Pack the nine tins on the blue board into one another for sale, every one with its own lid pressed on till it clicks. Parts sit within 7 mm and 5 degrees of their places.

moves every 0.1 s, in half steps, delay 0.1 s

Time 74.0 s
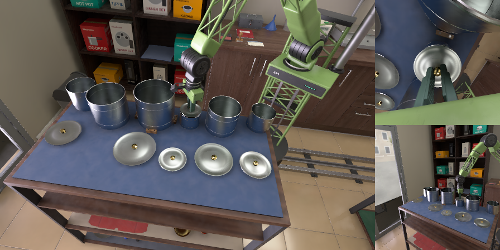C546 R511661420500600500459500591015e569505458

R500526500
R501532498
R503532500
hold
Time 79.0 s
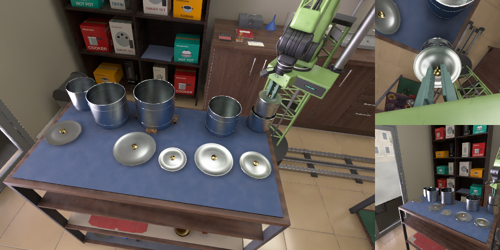C546 R597638421500600500448500585015e627469462

R500558500
R502568501
R500566500
R500556500
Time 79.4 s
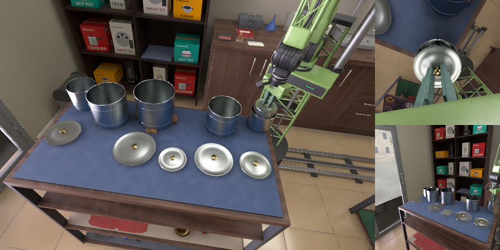C546 R597652421500600500448500585015e619477451

R502540501
R500526500
R500516500
R500514500
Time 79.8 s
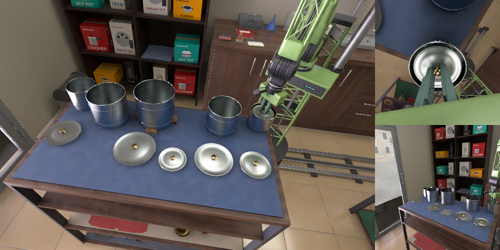C546 R597660421500600500448500585015e613484443

R500508500
hold
hold
R500500500
R500500500500500500510
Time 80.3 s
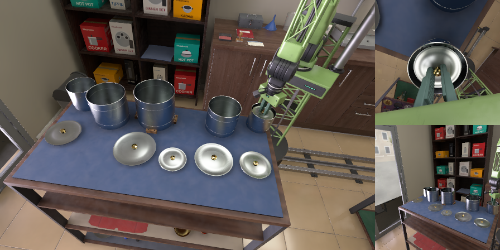C546 R597661421500600500448500585015e612485442

R500498500500500500507
hold
hold
R500500500
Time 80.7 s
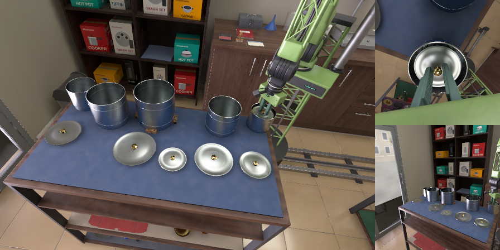C546 R597661421500600500448500585022e613485442

R502490501
R500476500
R491454495
R479440488500500500511
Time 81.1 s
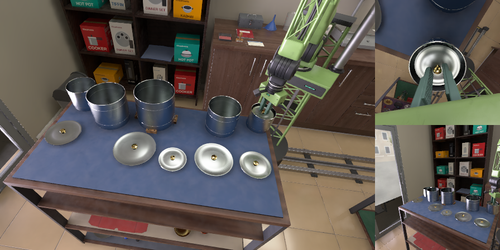C546 R597659421500600500448500585022e614483444

R456440478
R433448465
R416462454
R413472452
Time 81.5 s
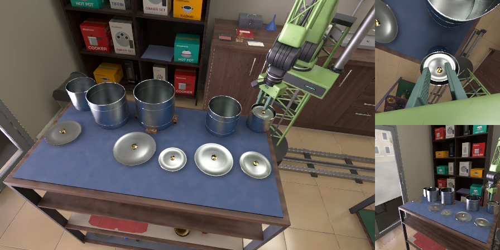C546 R588646416500600500448500585033e617477453

R409484451
R407494450
R407500450
R410500449
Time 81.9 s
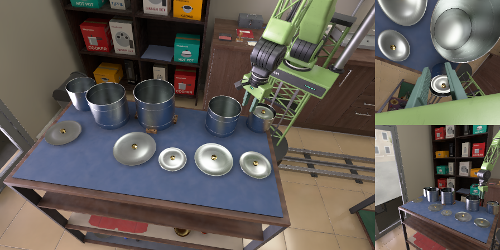C546 R569642406500600500448500585033e609481452

R409500448
R407502450
R407504450
R409506451
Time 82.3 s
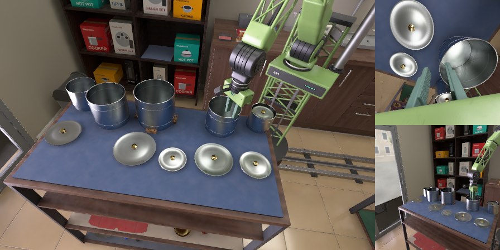C546 R549642395500600500448500585033e599489447

R410516452
R413530452
R418544453
R420552457
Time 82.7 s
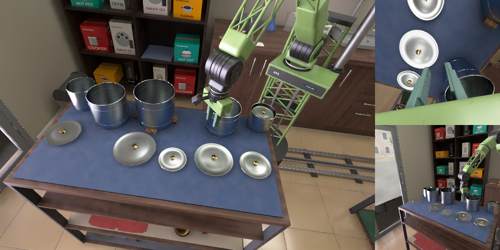C546 R529646384500600500448500585033e587500441

R421556458
R423558459
R424558458
R424556458
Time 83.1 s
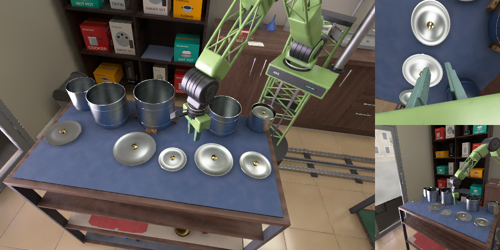C546 R512657375500600500448500585033e575517433

R431552461
R442544470
R459530478
R476520486
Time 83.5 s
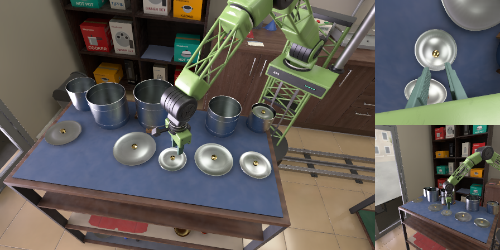C546 R497668366500600500448500585033e565534427

R489508494
hold
hold
hold
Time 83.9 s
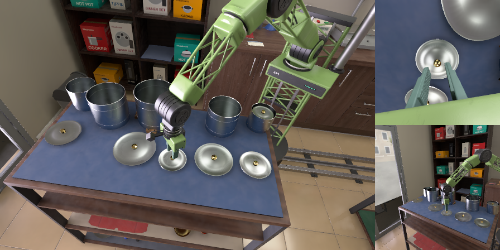C546 R493671365500600500448500585033e563538426

R500510497
R500522497
R498534499
R500536500
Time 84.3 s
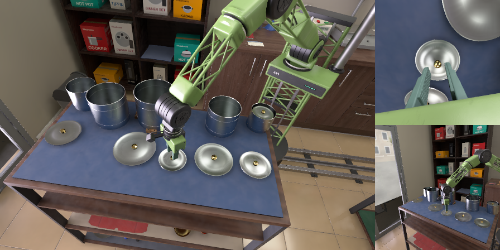C546 R493673364500600500448500585033e562539426

R500530500
R500524500500500500485
R500514500
R500508500
